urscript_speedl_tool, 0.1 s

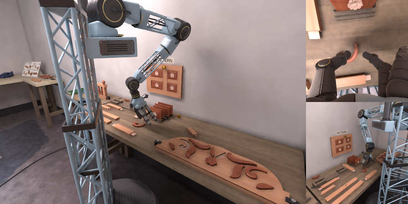R -90 530 1092, 20 97 12, 66 -4 -75, 33, tips 0 -30 176, 30 120 161, 0 27 178, -30 125 156. Camera 584, -1 35 94, 100 2 0

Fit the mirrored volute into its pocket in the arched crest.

speedl(in_tool([-0.005, 0.007, 0.022, 0.00, 0.00, 0.00]), a=5)
rq_move(203)
set_thumb([0.000, 0.017, 0.000])
set_index([0.000, 0.009, -0.001])
set_middle([0.000, -0.012, 0.001])
set_ring([0.000, 0.000, 0.000])
